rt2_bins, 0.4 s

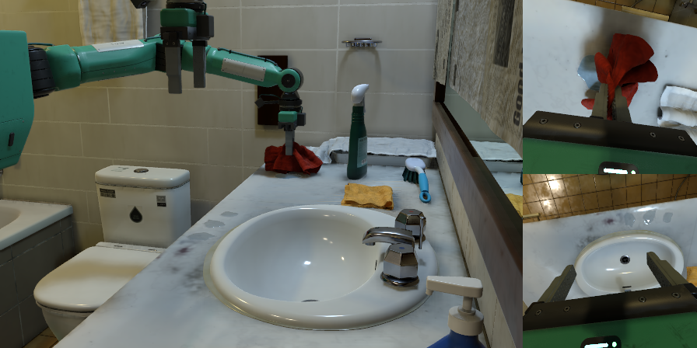R 603 -41 1114, 0 0 -100, 0 100 0, 110. L 679 590 870, 0 -1 -100, 5 100 -1, 8. Camera 920 -889 1181, -21 95 -25, 98 22 0

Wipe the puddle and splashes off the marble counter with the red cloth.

0 128 128 128 128 128 128 0 127 97 102 128 128 128 245
